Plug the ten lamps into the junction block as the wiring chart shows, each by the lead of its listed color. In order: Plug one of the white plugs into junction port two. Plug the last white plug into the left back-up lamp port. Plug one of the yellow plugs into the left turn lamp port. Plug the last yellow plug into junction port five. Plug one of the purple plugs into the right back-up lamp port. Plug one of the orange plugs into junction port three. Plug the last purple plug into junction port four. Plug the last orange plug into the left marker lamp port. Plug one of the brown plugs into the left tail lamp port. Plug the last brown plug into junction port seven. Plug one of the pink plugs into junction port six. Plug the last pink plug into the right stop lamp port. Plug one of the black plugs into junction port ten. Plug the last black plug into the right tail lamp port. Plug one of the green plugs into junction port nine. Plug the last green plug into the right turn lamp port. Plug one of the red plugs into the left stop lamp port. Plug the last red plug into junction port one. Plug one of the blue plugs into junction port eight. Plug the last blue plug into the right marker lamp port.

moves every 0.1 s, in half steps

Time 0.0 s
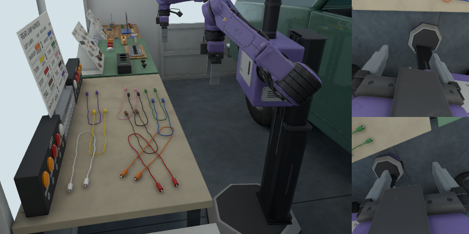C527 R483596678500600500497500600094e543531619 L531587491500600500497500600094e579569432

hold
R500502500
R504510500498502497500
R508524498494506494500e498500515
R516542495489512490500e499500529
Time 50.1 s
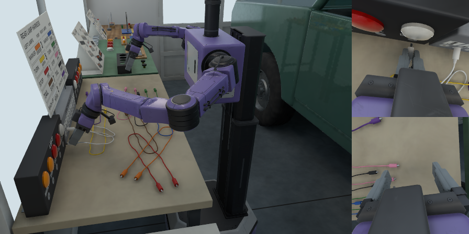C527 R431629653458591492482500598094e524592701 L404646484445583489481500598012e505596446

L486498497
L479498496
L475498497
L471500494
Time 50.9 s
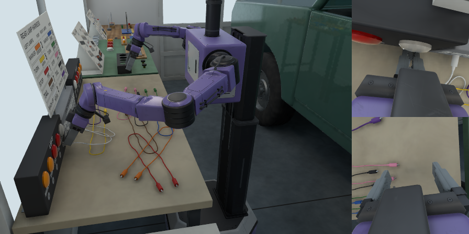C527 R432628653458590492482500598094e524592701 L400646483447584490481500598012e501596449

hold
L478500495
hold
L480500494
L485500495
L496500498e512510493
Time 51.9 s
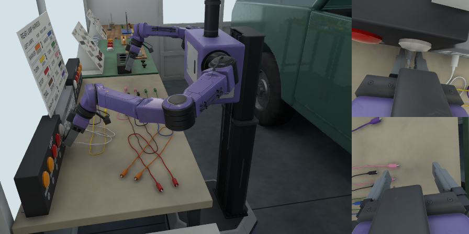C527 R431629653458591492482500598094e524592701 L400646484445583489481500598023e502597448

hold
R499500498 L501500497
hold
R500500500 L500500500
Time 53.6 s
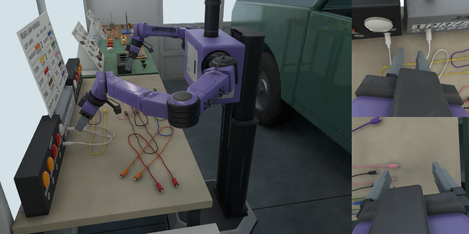C527 R431629653458591492482500598094e524592701 L408638500445584506511500599030e505594446

L500498589499550498500e470514523
L497500588499550498500
L497504588501548497500
L494504587501548497500
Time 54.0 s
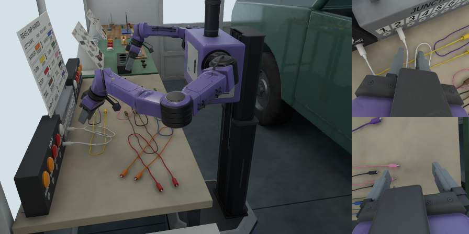C527 R431629653458591492482500598094e524592701 L408638515450584521539500592030e500595450

L494506587499548498500e457512537
L494506587499548498500e460516538
L493508586499548498500e457518545
L492508584499548498500e458512546
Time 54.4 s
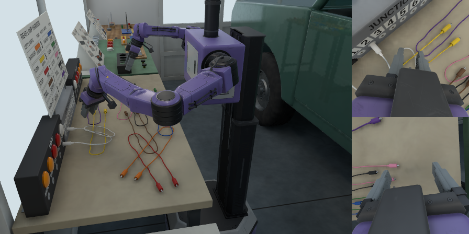C527 R431629653458591492482500598094e524592701 L407639530459585533563500578030e492597456

L492510584499548498500e458514551
L492510584499550498500e459512555
L492510584499550498500e457514564
L492510584500548500500e457512568
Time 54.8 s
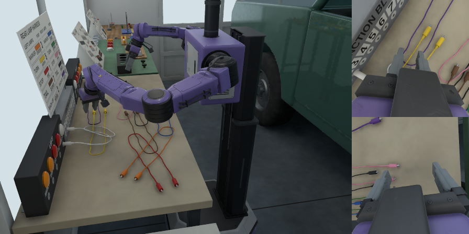C527 R431629653458591492482500598094e524592701 L405641544471586542583500556030e485599466

L491510582498548501500e461512570
L493510577498544501500e461512575
L492510568498542501500
L494508555500532500500
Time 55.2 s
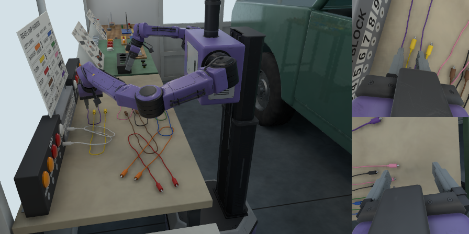C527 R431629653458591492482500598094e524592701 L404643557484586548595500532030e478601478

L496506540500524500500
L499504522
L499500510500506500500
hold
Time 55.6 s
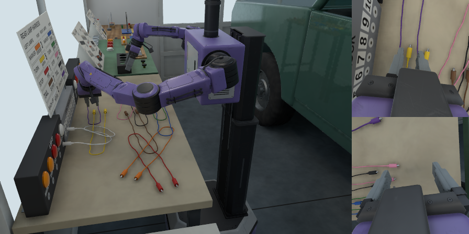C527 R431629653458591492482500598094e524592701 L404644562489586549598500522030e476602484

hold
hold
L500518500
L500534500
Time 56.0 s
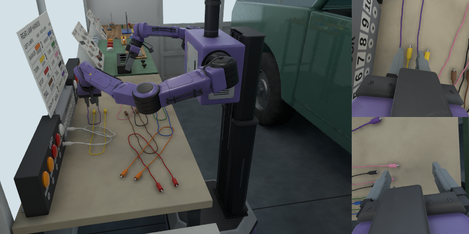C527 R431629653458591492482500598094e524592701 L403645562489586549598500522030e476602484

L500550500
L500550500500498500500
L500542500
L500530500e505520504
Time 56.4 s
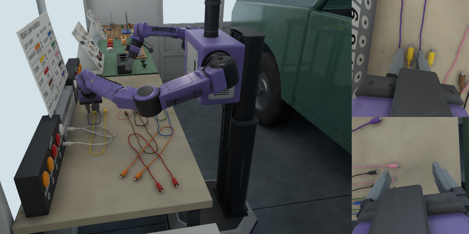C527 R431629653458591492482500598094e524592701 L403653563489586549597500522030e476605485

hold
hold
L500502500
hold
L500500500500500500470
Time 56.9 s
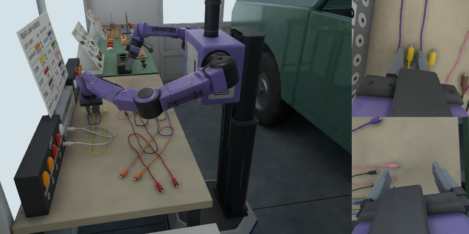C527 R431629653458591492482500598094e524592701 L403654563489586549597500523030e477607485

hold
hold
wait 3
L502498499
L501488495
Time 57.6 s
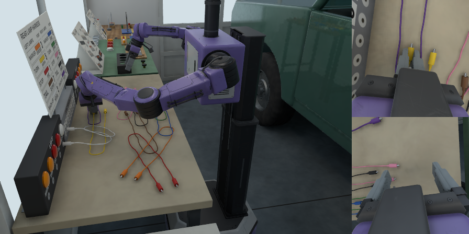C527 R431629653458591492482500598094e524592701 L403654563489586549597500523012e477606485

L503474486500498500500
L506460464500490500500
L511450437500478500500
L515446409500466500500e537478410
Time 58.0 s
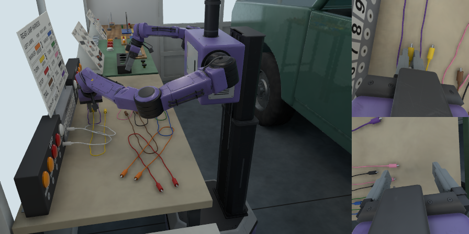C527 R431629653458591492482500598094e524592701 L404648558486586548596500528012e478604479

L519448388500458500500e550474397
L521452375500454500500e561474396
L522458370499454498500e567472401
L524464366501454497500e570478411
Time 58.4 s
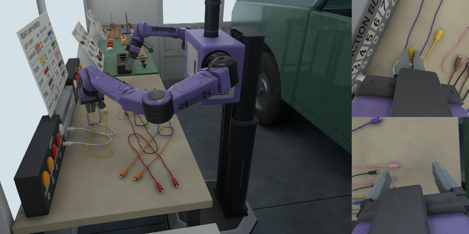C527 R431629653458591492482500598094e524592701 L407640538474586543586501551012e487599462

L524468366501454497500e576478417
L522472363500452500500e578478425
L522476363500452500500e579480434
L523480360500452500500e580478440
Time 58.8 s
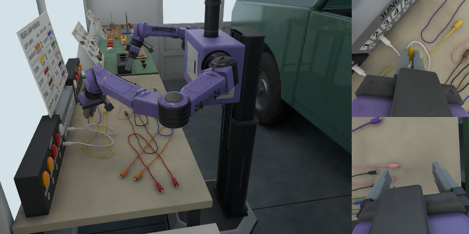C527 R431629653458591492482500598094e524593701 L411635516463586535569500572012e500596449

L523484360499454498500e583484448
Re500500500 L523488360499454498500
L523492360499454498500
L522500358500452500500
